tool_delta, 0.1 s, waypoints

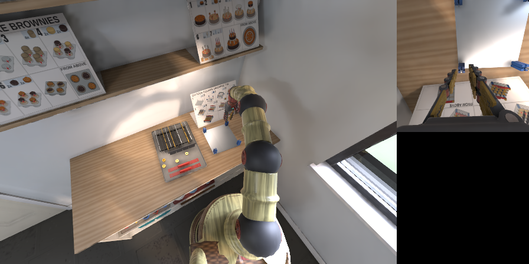R 245 939 772, 0 100 1, -93 0 -37, 33. Base. Camera 1866, 0 83 56, 100 0 0

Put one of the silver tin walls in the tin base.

R495545474500501500478 B500500500
